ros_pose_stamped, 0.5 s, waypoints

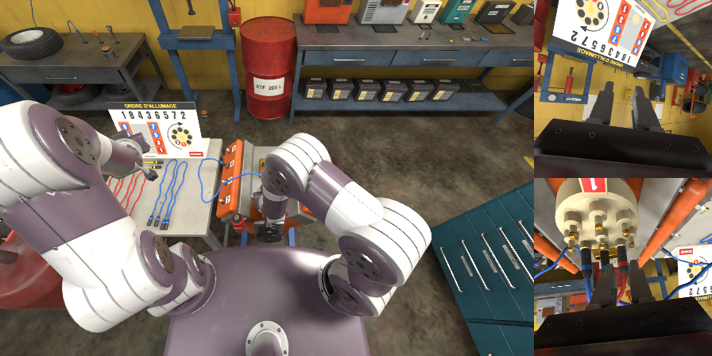R 399 16 1044, 69 15 -70, -22 98 0, 23. L 448 427 1277, 74 46 -50, -54 84 -1, 29. Base. Head 0 57. Camera 12 2 1744, 54 0 -84, 0 -100 0
right_pose: {position: {x: 0.3988, y: 0.0161, z: 1.0439}, orientation: {x: -0.103, y: 0.918, z: 0.041, w: 0.382}}
right_gripper: {position: 0.0227}
left_pose: {position: {x: 0.4483, y: 0.4266, z: 1.2770}, orientation: {x: -0.242, y: 0.830, z: 0.138, w: 0.483}}
left_gripper: {position: 0.0294}
base: {forward: 0.0000, left: 0.0000, turn_left: 0.000}
head: {pan: 0.001, tilt: 0.999}

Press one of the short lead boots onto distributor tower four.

right_pose: {position: {x: 0.3593, y: -0.0202, z: 1.1265}, orientation: {x: -0.076, y: 0.917, z: 0.034, w: 0.390}}
right_gripper: {position: 0.0297}
left_pose: {position: {x: 0.4467, y: 0.4266, z: 1.2776}, orientation: {x: -0.242, y: 0.830, z: 0.138, w: 0.483}}
base: {forward: 0.0000, left: 0.0000, turn_left: 0.001}
